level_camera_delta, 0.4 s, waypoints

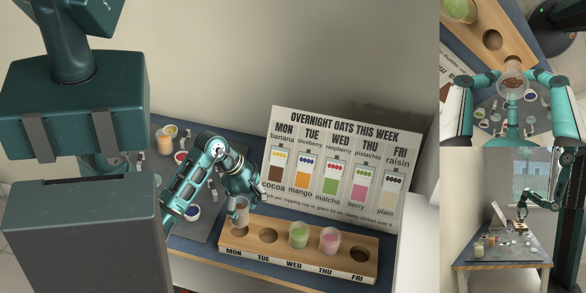R 30 1069 867, 0 100 0, -100 0 -10, 47, tips 0 -32 151, 27 16 152, -27 16 152. Base. Camera 2012, -2 70 72, 100 2 0

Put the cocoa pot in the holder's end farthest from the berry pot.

R500528500500500500485t500510497i484493494m515493495 B500500500
